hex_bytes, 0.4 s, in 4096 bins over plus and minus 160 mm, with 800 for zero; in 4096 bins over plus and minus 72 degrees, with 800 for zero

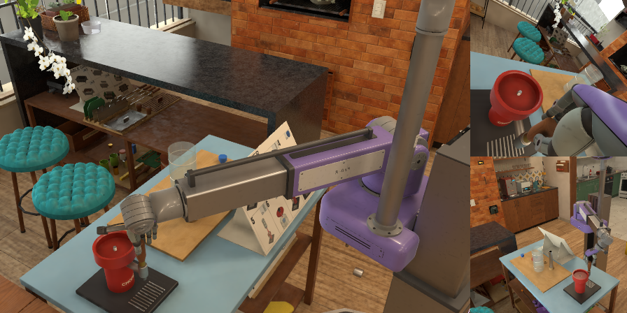R -249 876 912, 0 100 0, -20 0 98, 23, tips 18 29 122, 21 67 123, 4 67 124, -12 58 120, -28 60 108. Base. Camera 1096, 0 54 84, 100 -1 0

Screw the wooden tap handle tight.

7F47EA8008057F83749E17F27987FB7FC87A7F97FE8637F68008848007F989C800800800800
